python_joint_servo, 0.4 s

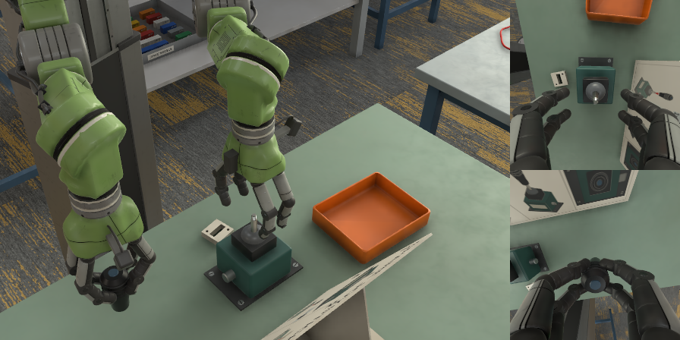R joints 34 -29 82 57 125 142 -155, 393 -405 161, 0 0 -100, -40 -91 0, 12, tips 19 -13 145, 18 15 145, -18 14 145, -18 -13 145. L joints -44 23 33 52 127 138 -23, 459 -172 149, 0 0 -100, 97 -26 0, 75, tips 18 45 147, 18 -45 147, -18 -45 147, -18 45 147. Torso joints 825. Base. Camera 854 -740 827, -43 62 -65, 82 57 0
right.servo_j([0.585, -0.513, 1.438, 0.997, 2.177, 2.476, -2.705])
right.gripper.move(0.012)
right.move_thumb(0.019, -0.013, 0.145)
right.move_index(0.018, 0.015, 0.145)
right.move_middle(-0.018, 0.014, 0.145)
right.move_ring(-0.018, -0.013, 0.145)
left.servo_j([-0.775, 0.405, 0.575, 0.901, 2.225, 2.403, -0.400])
left.gripper.move(0.075)
left.move_thumb(0.018, 0.045, 0.147)
left.move_index(0.018, -0.045, 0.147)
left.move_middle(-0.018, -0.045, 0.147)
left.move_ring(-0.018, 0.045, 0.147)
torso.move(0.825)
base.move(0.000, 0.000, 0.000)

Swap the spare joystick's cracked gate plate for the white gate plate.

right.gripper.move(0.000)
right.move_thumb(0.018, 0.006, 0.135)
right.move_index(0.021, -0.015, 0.128)
right.move_middle(-0.015, -0.014, 0.130)
right.move_ring(-0.015, 0.016, 0.129)
left.servo_j([-0.773, 0.433, 0.419, 0.914, 2.369, 2.193, -0.262])
left.move_index(0.018, -0.046, 0.147)
left.move_middle(-0.018, -0.046, 0.147)
left.move_ring(-0.018, 0.046, 0.147)
